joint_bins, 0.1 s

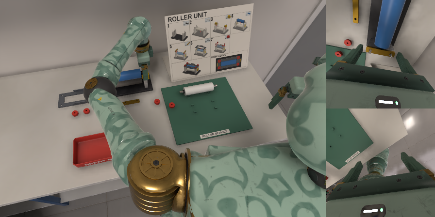R joints 107 49 -87 132 -115 114 -130, 350 -177 1067, 0 0 -100, -9 -100 0, 110. L joints 79 42 -65 67 113 -120 -11, 584 354 961, 0 0 -100, 95 30 0, 96. Torso joints 330. Base. Camera -5 225 1584, 52 3 -85, 7 -100 0

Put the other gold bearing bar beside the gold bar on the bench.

128 128 128 128 128 128 128 255 128 128 128 129 128 128 128 129 128 128 128 128
